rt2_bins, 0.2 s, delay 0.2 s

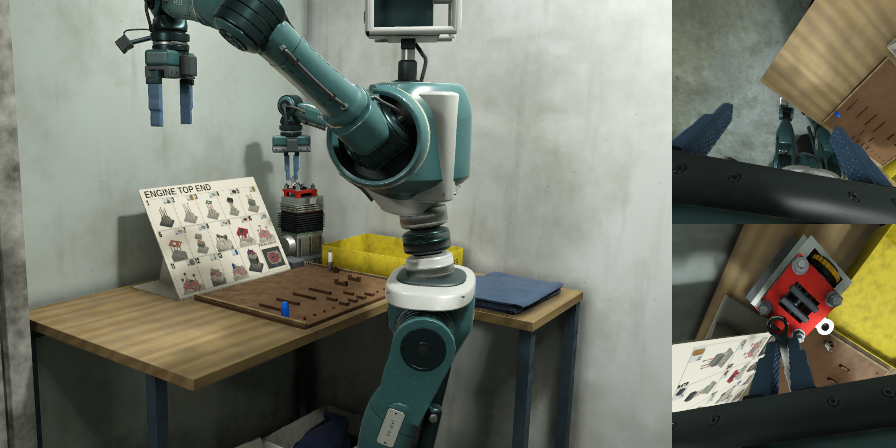R 444 -584 1091, -1 -4 -100, -93 -36 3, 12. L 430 231 1283, 0 0 -100, 0 -100 0, 110. Base. Camera -165 1453 1330, 22 -96 -18, -97 -23 2

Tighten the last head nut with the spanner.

0 130 126 126 128 128 134 255 128 128 128 128 128 128 0 128 128 128
